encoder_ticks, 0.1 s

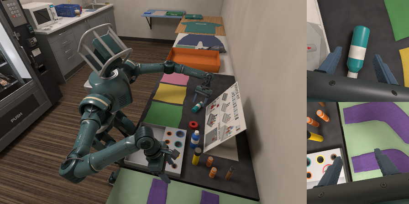R joints 89 78 -62 102 -94 93 -158, 474 -428 225, 43 2 -90, 1 -100 -1, 68. L joints 90 27 -101 35 -57 93 71, 592 245 51, -20 -39 -90, -89 46 0, 66. Torso joints 295. Base. Camera 505 -765 863, -20 74 -64, 97 24 -2
3060,2932,1342,3206,977,3103,254,68,3072,2350,904,2450,1401,3102,2851,66,295,0,0,2048

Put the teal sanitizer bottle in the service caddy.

3060,2932,1342,3206,977,3103,254,68,3051,2344,904,2438,1398,3087,2838,63,295,0,0,2048
